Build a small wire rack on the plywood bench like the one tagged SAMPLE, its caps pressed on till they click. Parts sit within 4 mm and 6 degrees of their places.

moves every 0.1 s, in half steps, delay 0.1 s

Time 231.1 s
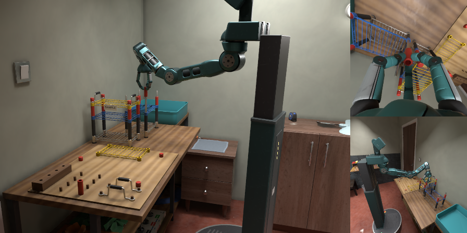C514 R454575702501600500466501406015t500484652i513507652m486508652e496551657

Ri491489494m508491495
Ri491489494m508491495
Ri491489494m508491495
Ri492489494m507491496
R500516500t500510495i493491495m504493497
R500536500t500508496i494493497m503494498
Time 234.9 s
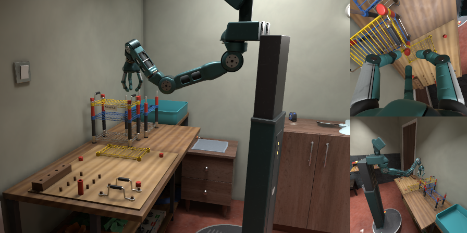C514 R438571657500600504533503406038t500473652i524514653m476514652e490560630

R489568413497468500500
R490580424496470499500
R489590434497474500500
R485594441497474500500
R485598447497474500500
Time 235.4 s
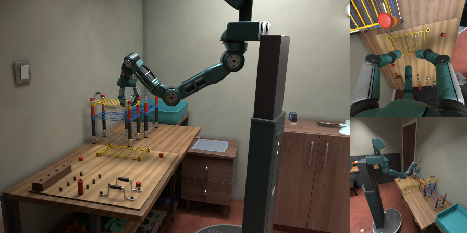C514 R435589635500600502558501419038t500473652i524514653m476514652e496574618

R486598453497476500500
R485598457499478501500
R485582468499482501500
R487562478499486501500
R491534489499492501500
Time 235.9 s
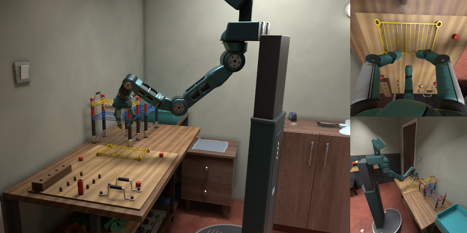C514 R431614623501600501574500433038t500473652i524514653m476514652e504584613

hold
hold
R501498501
hold
B503500505
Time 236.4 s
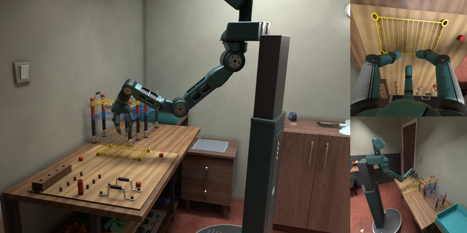C514 R430618622500600500576500435038t500473652i524514653m476514652e505585613

R500500500 B509500516
B517500529
R496502499 B524501540
B531501549
R497502497500498500500 B536501557
